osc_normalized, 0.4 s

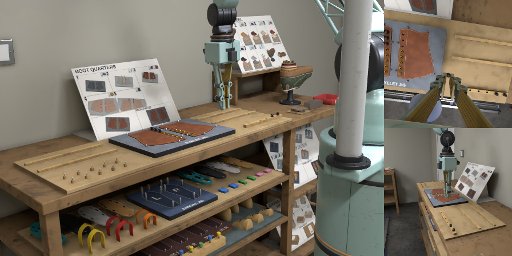R 722 -233 112, 0 -2 -100, -1 -100 2, 11. Camera -433 1061 477, 69 -67 -26, -70 -71 -2

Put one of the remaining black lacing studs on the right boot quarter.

[0.208, 0.521, -0.012, 0.000, 0.000, 0.000, 0.92]
